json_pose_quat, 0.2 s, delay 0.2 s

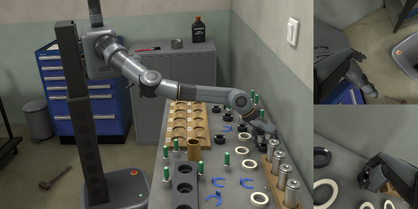R 596 -696 874, -1 -1 -100, 82 -57 -1, 34, tips 17 20 123, 26 70 125, 6 71 124, -13 40 64. L 239 316 776, -62 9 -78, -78 -5 62, 96, tips 17 13 122, 29 -106 123, 6 -107 125, -18 -107 121. Base. Camera -12 -1564 1543, 19 89 -42, 97 -24 -8
{"right": {"position": [0.596, -0.696, 0.874], "rotation": [0.000, -0.885, -0.465, 0.006], "gripper": 0.034, "thumb": [0.017, 0.020, 0.123], "index": [0.026, 0.070, 0.125], "middle": [0.006, 0.071, 0.124], "ring": [-0.013, 0.040, 0.064]}, "left": {"position": [0.239, 0.316, 0.776], "rotation": [0.198, 0.674, -0.659, -0.268], "gripper": 0.096, "thumb": [0.017, 0.013, 0.122], "index": [0.029, -0.106, 0.123], "middle": [0.006, -0.107, 0.125], "ring": [-0.018, -0.107, 0.121]}, "base": [0.000, 0.000, 0.000]}

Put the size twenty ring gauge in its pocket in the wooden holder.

{"right": {"position": [0.593, -0.684, 0.891], "rotation": [0.001, -0.878, -0.479, 0.006], "gripper": 0.019, "thumb": [0.018, 0.035, 0.120], "index": [0.025, 0.062, 0.123], "middle": [0.006, 0.064, 0.122], "ring": [-0.013, 0.040, 0.059]}}
